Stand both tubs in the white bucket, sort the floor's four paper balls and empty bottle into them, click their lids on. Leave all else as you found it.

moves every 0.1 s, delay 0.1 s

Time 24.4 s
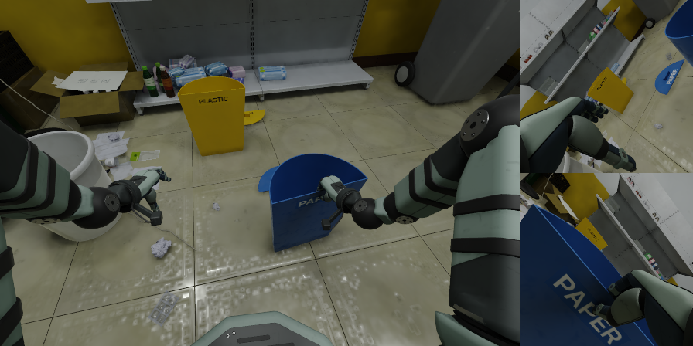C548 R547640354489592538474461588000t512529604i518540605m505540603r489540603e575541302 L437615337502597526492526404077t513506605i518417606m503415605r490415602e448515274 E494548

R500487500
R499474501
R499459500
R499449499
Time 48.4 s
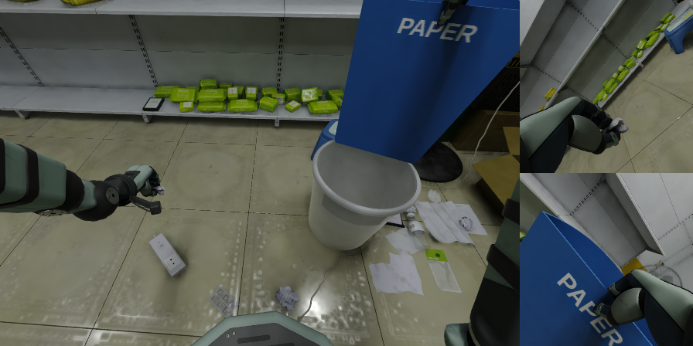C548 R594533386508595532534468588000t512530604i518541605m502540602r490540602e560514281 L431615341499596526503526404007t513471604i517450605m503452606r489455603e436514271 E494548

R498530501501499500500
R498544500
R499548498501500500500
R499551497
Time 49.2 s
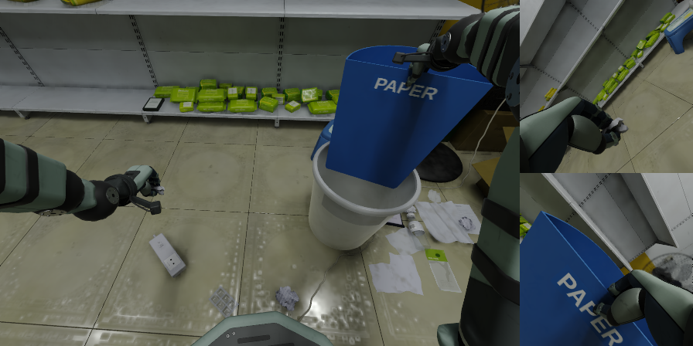C548 R593568386508595531534468589000t512530604i518541605m502541602r490540602e555515284 L431615341499596526503526404007t513471604i517450605m503452606r489455603e436514271 E494548

R499550497e499515518
R499550498501500500500t504534481m502493495r500496498e501518520
R499553498e502521522
R499552498e502524522
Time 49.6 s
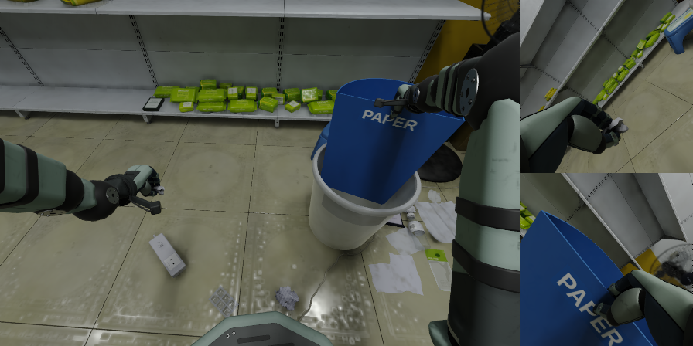C548 R593592385508595531534468589000t512530604i518541605m503541602r490540602e555521291 L431615341499596526503526404007t513471604i517450605m503452606r489455603e437514271 E494548

R499552497
R498549497
R498547498
R499541498
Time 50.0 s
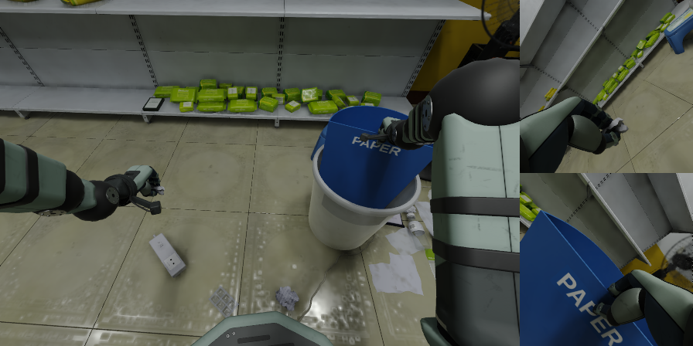C548 R593615384507595531534469589000t512530604i518541605m505541602r489540602e556532300 L431615341499596526503526404007t513471604i517450605m503452606r489455603e436514271 E494548

R499536498
R499529498
R499524498
R500518499
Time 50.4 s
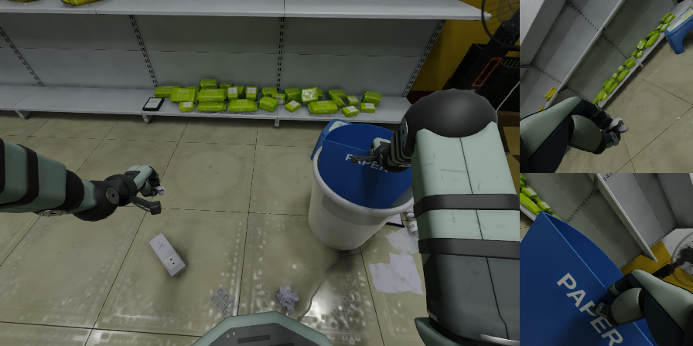C548 R592632384508595531534469589000t512530604i518541605m505541602r489540602e557542306 L431615341499596526503526404007t513471604i517450605m503452606r489455603e436514271 E494548

R500512499
R499505499
hold
hold
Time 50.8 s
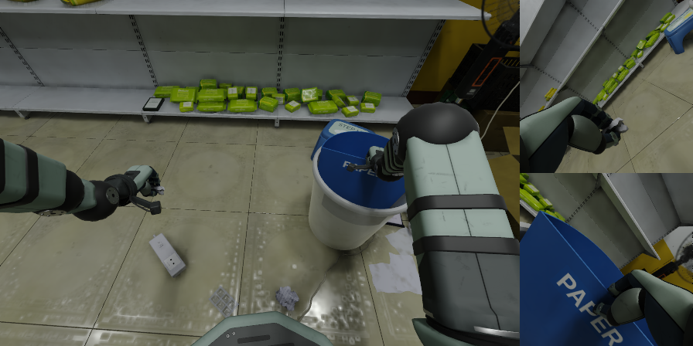C548 R592640383508595531534469589000t512530604i518541605m505541602r489540602e558547308 L431615341499596526503526404007t513471604i517450605m503452606r489455603e436514271 E494548

hold
hold
Rt505534481m500492495r501495498
R500496499
hold
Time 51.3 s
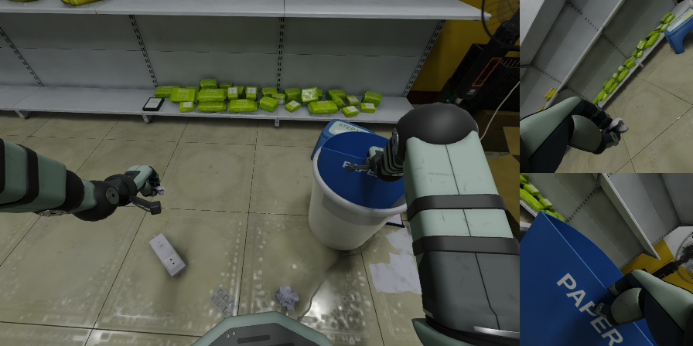C548 R592639383508595531534469589000t512530604i518541605m504541602r489540602e558547308 L431615341499596526503526404007t513471604i517450605m503452606r489455603e436514271 E494548

Rm502494497r502494497
hold
hold
R500498500500500500500t502519493i499490496m500497498r500497499
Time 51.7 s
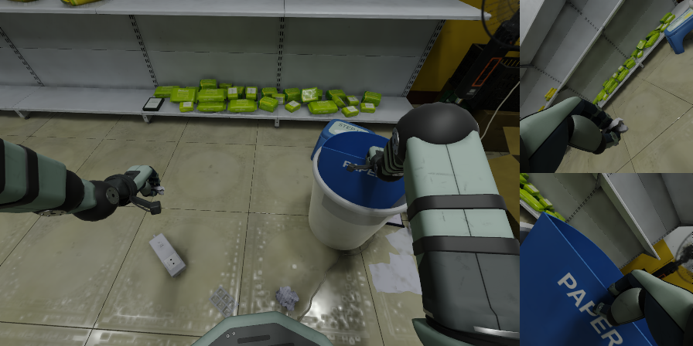C548 R592639383508595531534469589000t513530604i518541605m504540602r490539602e558547308 L431615341499596526503526404007t513471604i517450605m503452606r489455603e436514271 E494548

R500497500t499500500i500499500m499499499r499500500
R500496499t500499500i499500500m499500500
Ri499501500m499501500r500501500
R499497499t500502499m499502500r500501500
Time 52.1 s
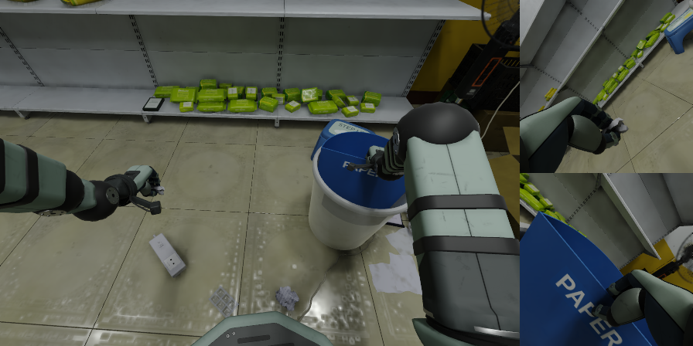C548 R592639384507595530534469589002t512526605i518541605m503541602r489539602e558547308 L431615341499596526503526404007t513471604i517450605m503452606r489455603e436514271 E494548

R499497499t500501499i500503501r501502500
R500496499t500499499i500507500m499505501r500506500
R500494499t501496499i500514499m500510502r500509500
R500486499t501492499m500514502r499518501
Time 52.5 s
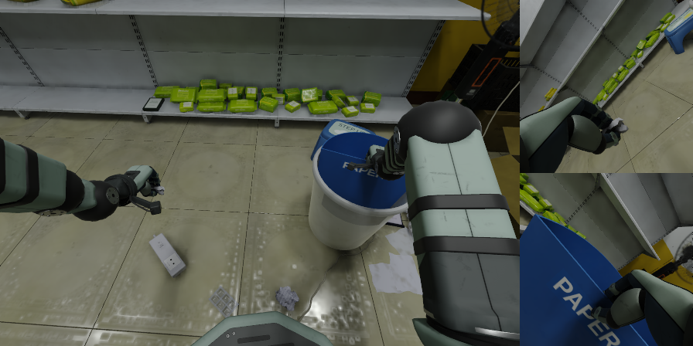C548 R592638384508595531534469589006t512525604i517543606m502543602r489542602e558546308 L431615341499596526503526404007t513471604i517450605m503452606r489455603e437514271 E494548

R499475499501499500500t501489499i500515500m501514502r500513500
R497464498501498500500t500489500i500513501m501514501r501514500
R494458496501496500500t500491501i500512501m501512501r501510500
R486462490501491500500t500496501r500510500
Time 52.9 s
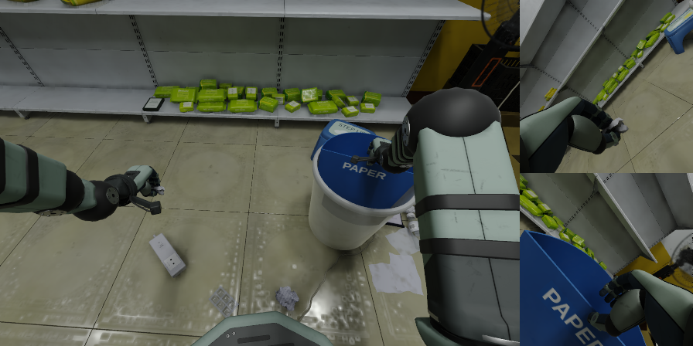C548 R592628383507595532533468589033t513514604i518560605m502560605r489558602e557539305 L431615341499596526503526404007t513471604i517450605m503452606r489455603e436514271 E494548

R476470486503485500500r500506500
R472479484503483499500t500501500
R471483484503482499500
R471484484503482500500e501489491
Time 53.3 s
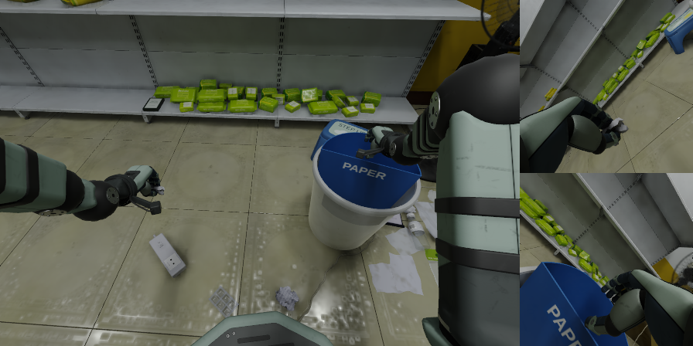C548 R583615379502593536515464592044t513510604i518567605m503567605r489568602e556528298 L431615341499596526503526404007t513471604i517450605m503452606r489455603e437514271 E494548

R472484484504482501500e503491492
R474485484504482500500
R477487484503482500500
R482489484503481501500
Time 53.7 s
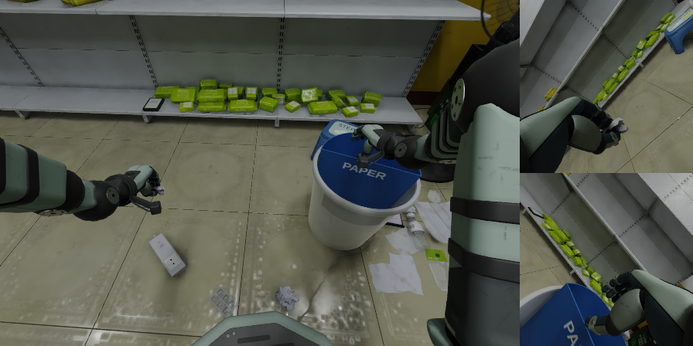C548 R570608372492591540491459591044t513511604i518567605m503567605r489568602e557523293 L431615341499596526503526404007t513471604i517450605m503452606r489455603e437514272 E494548

R486492484503481501500
R491495485503482501500
R495498485503482501500
R501501485503482501500
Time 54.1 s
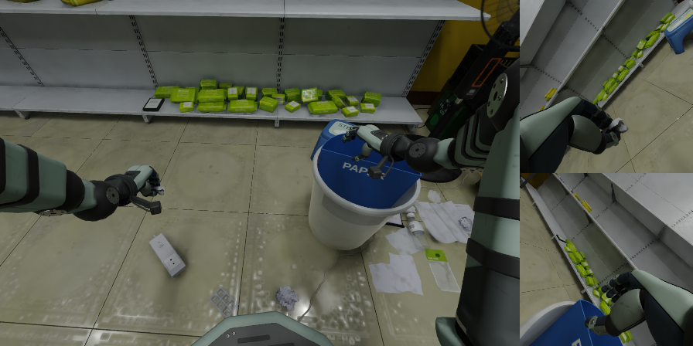C548 R563604366480589541467455583044t513511604i518567605m503567605r489568602e565523292 L431615341499596526503526404007t513471604i517450605m503452606r489455603e437514272 E494548

R506504485503482501500
R510507485503482502500e538520501
R515509485503481502500e544524498
R520512485503481502500e548528494
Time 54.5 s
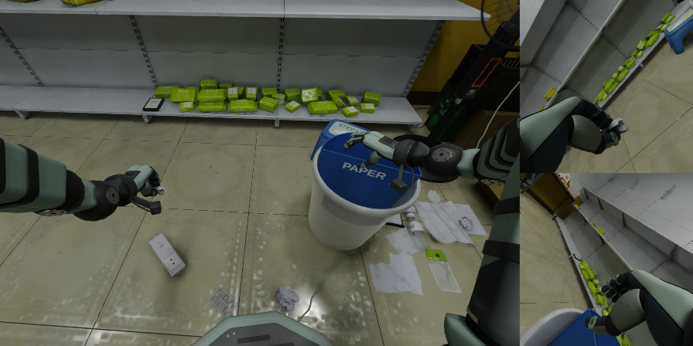C548 R565606360468587538447450569044t513511604i518567605m503567605r489568602e578529292 L431615341499596526503526404007t513471604i517450605m503452606r489455603e437514271 E494548

R523514485502482502500e549533490
R524515487502484503500e546537487
R525515488502485502500e541540487
R523513489502486502500e532539488
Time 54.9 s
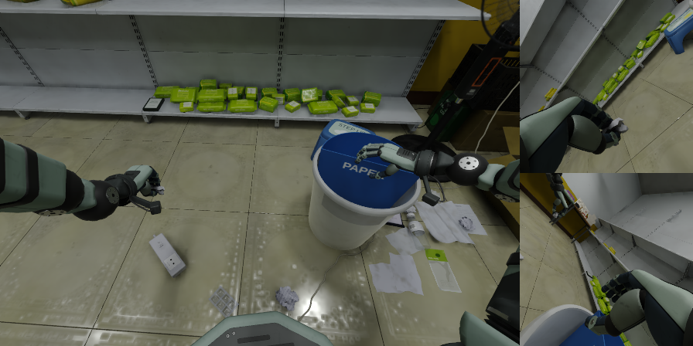C548 R574611354456584531433446551044t513511604i518567605m503567605r489568602e598542288 L431615341499596526503526404007t513471604i517450605m503452606r489455603e436514271 E494548

R519511490501488501500e526537489
R516510492501491501500e521534489
R512507494501493501500e516529491
R507503496
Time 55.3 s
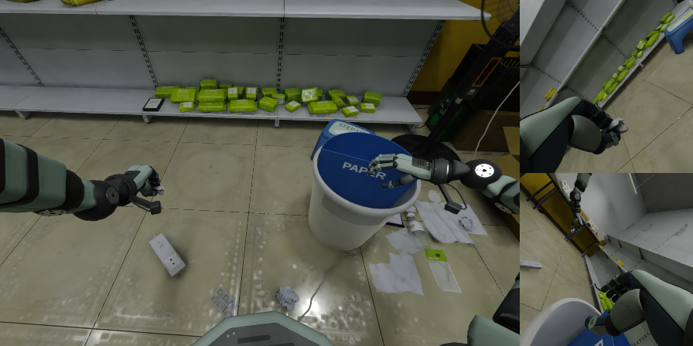C548 R582617350449582525427443537044t513511604i518567605m503567605r489568602e610557283 L431615341499596526502526404007t513471604i517450605m503452606r489455603e436514271 E494548

hold
R499499499
hold
hold
hold
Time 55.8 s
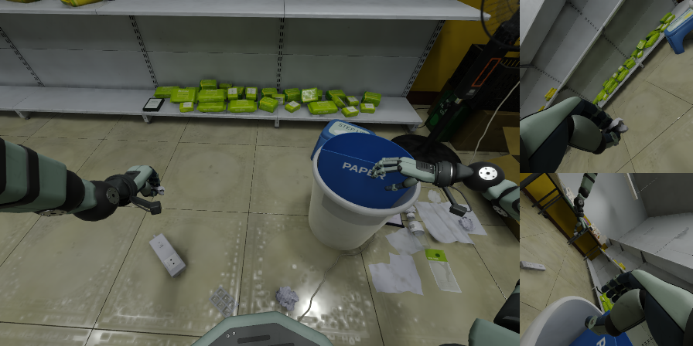C548 R584618349447582524426442534044t513511604i518567605m503567605r489568602e612561281 L431615341499596526503526404007t513471604i517450605m503452606r489455603e436514272 E494548

R499499499
R498500499
hold
R499499499
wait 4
B499501500
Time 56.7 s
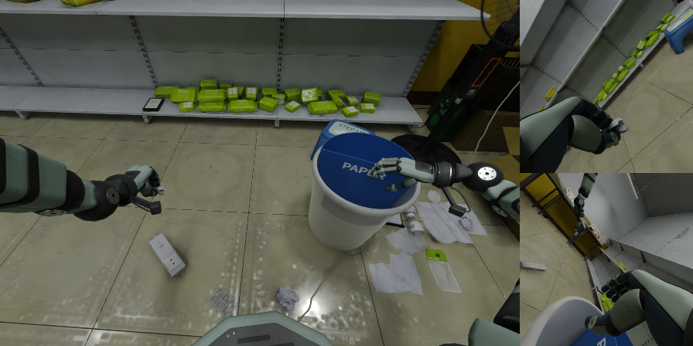C548 R584618349447582524426442534044t513511604i518567605m503567605r489568602e612561281 L431615341499596526503526404007t513471604i517450605m503452606r489455603e436514272 E494548

B494503502
B487505504
B480508506
B474511508
